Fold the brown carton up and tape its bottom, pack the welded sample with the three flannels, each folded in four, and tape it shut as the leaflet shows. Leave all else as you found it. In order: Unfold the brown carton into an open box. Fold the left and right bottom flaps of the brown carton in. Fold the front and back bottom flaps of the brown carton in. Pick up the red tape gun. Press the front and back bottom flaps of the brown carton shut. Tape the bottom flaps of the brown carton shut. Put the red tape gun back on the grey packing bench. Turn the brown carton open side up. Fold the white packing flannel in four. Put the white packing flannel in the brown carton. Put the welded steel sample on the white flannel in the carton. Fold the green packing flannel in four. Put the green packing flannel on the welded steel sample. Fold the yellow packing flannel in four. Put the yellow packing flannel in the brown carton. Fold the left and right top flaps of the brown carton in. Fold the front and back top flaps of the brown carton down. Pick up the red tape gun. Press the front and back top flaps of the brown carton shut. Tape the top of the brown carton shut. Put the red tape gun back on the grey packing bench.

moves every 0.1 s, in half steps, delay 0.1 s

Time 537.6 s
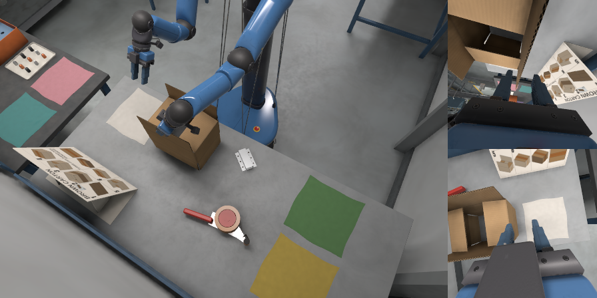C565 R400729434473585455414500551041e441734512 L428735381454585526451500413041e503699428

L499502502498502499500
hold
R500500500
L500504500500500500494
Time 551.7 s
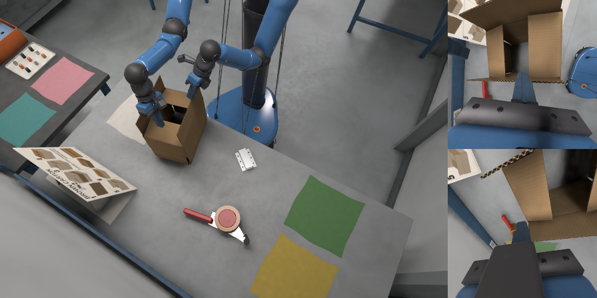C565 R425738386514595472549518586000e438705476 L451739418457588481546540579000e525737469

hold
hold
hold
R498498499 L500504500
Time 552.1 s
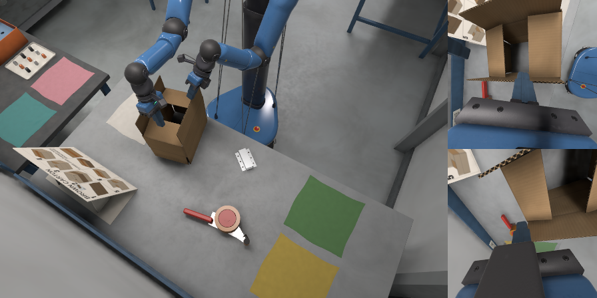C565 R425738386514595472548518586000e438705476 L451739419457588481546539579000e524737469

R493488503 L504496498
R486476510 L507484493
R479474527496498502500 L505476477501498498500
R472478546491494506500 L503474457503496495500
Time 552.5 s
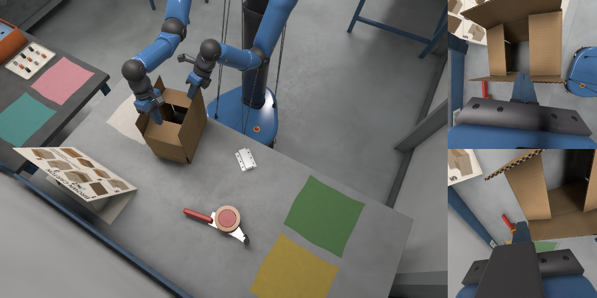C565 R423735388514595471548519586000e437705476 L452736417457589482546538580000e524737468

R464486565488492509500 L497482440506492494500
R461492577485492509500 L490490428507490493500
R467498583484492511500 L479496428509488489500
R476500584485490512500 L465500436509486489500
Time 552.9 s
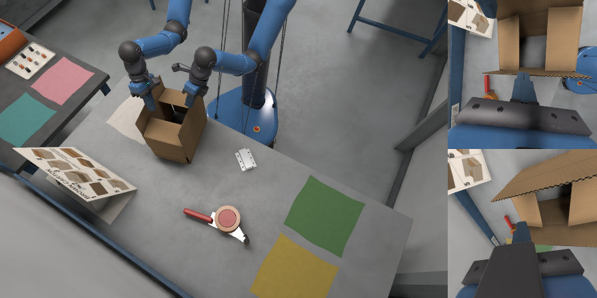C565 R415732403509592462542531585000e435717487 L451733403464592484543532585000e517731458

R505502579485490512500 L447504453508486491500
R537504573484490511500 L432506472508488491500
R560506566486492510500 L426506482510488492500
R573508557489494510500 L425508484508488491500
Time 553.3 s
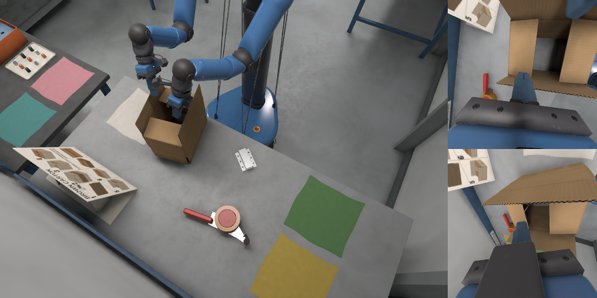C565 R417732418505588452533544584000e440730503 L440734394472595488537523590000e506720448

R576514552490494508500 L429520486507488493500
R570524546492492505500 L436536489506490494500
R549552531502494501500 L458556493503494495500
R527578517510498499500 L478572498
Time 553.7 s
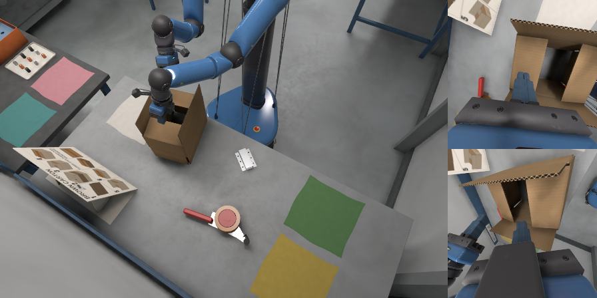C565 R434737430502584446525552582000e450738519 L424741391480598492530514594000e495708444

R512582507514500497500 L490574501
R503572502512500496500 L497564501
R502554501509500496500 L499548502
R500536500508500498500 L499532502
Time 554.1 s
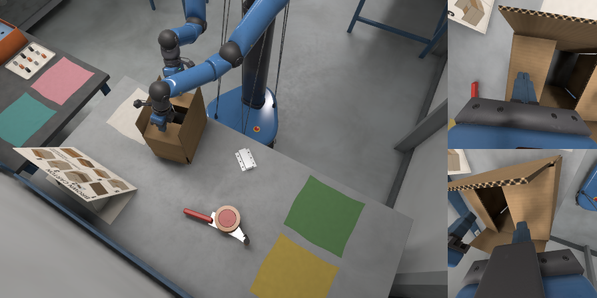C565 R436754432504589454526543586000e453741526 L422756390480598492530513595000e495708445

R499516502 L499516502
R499504502
hold
hold
R503500499501500498500 L501500503
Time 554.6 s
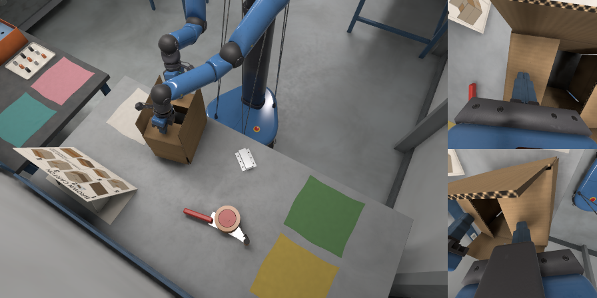C565 R436757432505590456526541587000e453741526 L421759391480598492530514595000e495709445

R501504498504500498500 L501504503
R499508497506500499500 L502508504
R498510499506500499500 L503508507
R500512500507500497500 L503510507502498501500
